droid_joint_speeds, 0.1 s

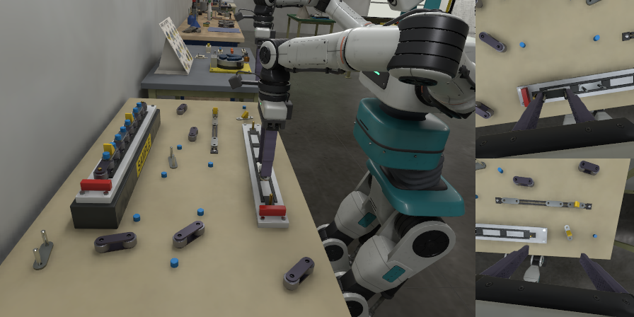R joints 133 48 -122 100 -63 88 -137, 448 -269 186, 0 0 -100, 0 -100 0, 128. L joints 120 46 -119 109 -73 77 -120, 436 221 93, 1 1 -100, 7 -100 -1, 58. Torso joints 340. Base. Camera 497 939 479, 1 -89 -46, -100 -3 5

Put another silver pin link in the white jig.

[0.00, 0.00, 0.00, 0.01, 0.00, 0.00, 0.00, 0.00, -0.28, -0.03, -0.10, 0.11, -0.30, -0.27, 0.18, 0.64, 0.001, 0.000, 0.000, 0.00]
